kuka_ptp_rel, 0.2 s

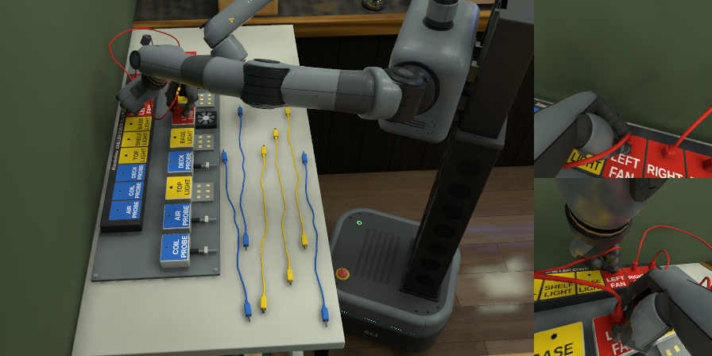R joints 114 13 -116 60 -91 37 -74, 654 181 55, 13 41 -90, 97 -26 2, 19, tips 17 28 123, 25 66 124, 6 62 123, -13 40 66. L joints 95 52 -107 58 -90 46 -76, 776 214 66, 34 -43 -84, -52 -83 21, 0, tips 13 -39 124, 24 -58 127, 6 -46 122, -14 -43 56. Torso joints 561. Base. Camera 31 1182 1040, 23 -63 -74, -94 -35 0

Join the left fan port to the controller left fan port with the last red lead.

R: PTP_REL {A1 -0.39, A2 0.24, A3 0.32, A4 -0.42, A5 0.30, A6 -0.27, A7 -0.62}
R: GRIP(25.9)
R: SET_thumb({thumb_x -0.2, thumb_y 2.8, thumb_z 0.0})
R: SET_middle({middle_x 0.0, middle_y 3.7, middle_z 0.6})
L: SET_thumb({thumb_x -2.0, thumb_y 4.0, thumb_z 5.0})
L: SET_index({index_x 0.0, index_y -3.0, index_z 2.0})
L: SET_middle({middle_x 0.0, middle_y -2.0, middle_z 2.0})
